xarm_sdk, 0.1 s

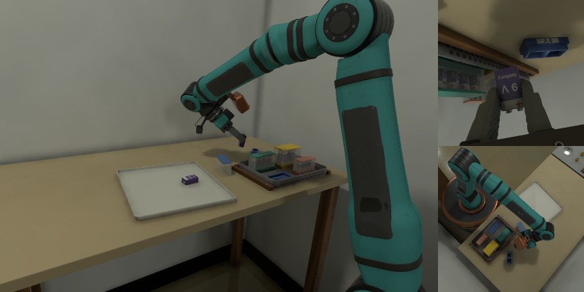R 661 76 95, -21 -74 -64, 96 -27 0, 25. Camera -243 541 367, 88 -37 -29, -37 -93 6
arm.set_servo_cartesian([660.5, 76.2, 94.9, -179.7, 50.3, 74.8])
arm.set_gripper_position(195)

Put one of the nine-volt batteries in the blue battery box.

arm.set_servo_cartesian([674.7, 46.0, 88.5, -179.6, 56.6, 63.9])
arm.set_gripper_position(110)
